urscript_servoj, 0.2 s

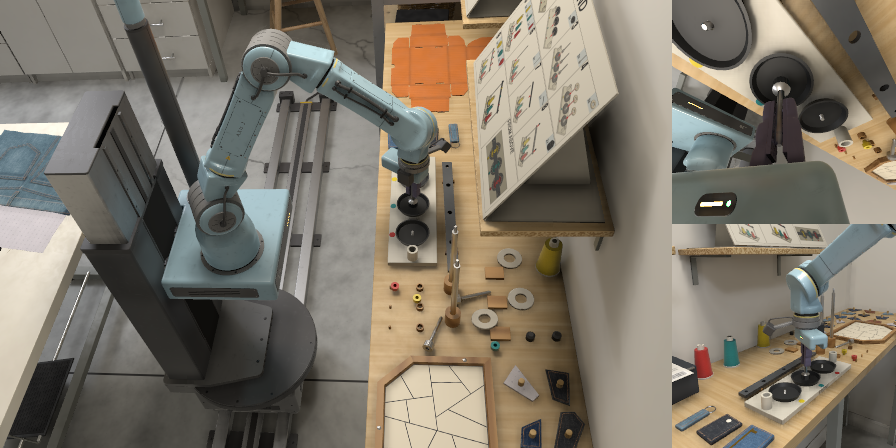R joints -26 24 -29 105 -3 64 98, 529 37 73, 0 0 -100, 82 -57 0, 7. Torso joints 405. Base. Camera 535 -960 1169, -13 63 -77, 99 8 -10
servoj([-0.4596, 0.4248, -0.5079, 1.8283, -0.0501, 1.1151, 1.7181])
rq_move(232)
set_torso([0.405])
set_base([0.000, 0.000, 0.0000])

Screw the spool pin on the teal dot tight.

servoj([-0.5536, 0.4494, -0.6401, 1.8335, 0.0178, 1.1283, 2.1341])
rq_move(255)
set_base([0.000, 0.000, -0.0001])
